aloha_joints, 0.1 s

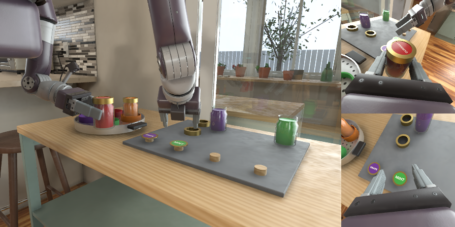R joints 29 14 94 58 112 38 18, 444 -258 90, 64 30 -71, 42 -91 -1, 70. L joints -9 48 64 79 -59 -77 171, 364 -51 105, 31 -90 -32, -95 -33 1, 59. Torso joints 780. Base. Camera -83 -546 245, 83 51 -22, 52 -85 2
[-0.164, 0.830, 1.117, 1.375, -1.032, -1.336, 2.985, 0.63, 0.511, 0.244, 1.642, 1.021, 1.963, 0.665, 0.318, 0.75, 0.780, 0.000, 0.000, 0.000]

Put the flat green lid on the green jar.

[-0.157, 0.819, 1.120, 1.383, -1.027, -1.333, 2.978, 0.52, 0.513, 0.287, 1.628, 1.009, 1.979, 0.673, 0.295, 0.75, 0.783, 0.000, 0.000, 0.000]
